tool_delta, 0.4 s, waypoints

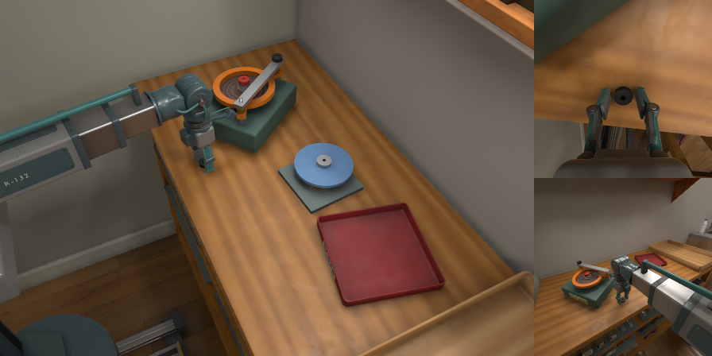R -176 899 860, 0 100 0, 61 0 -80, 42. Base. Camera 916, -1 75 66, 100 1 0

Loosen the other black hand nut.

R535489389500500548503 B500500500
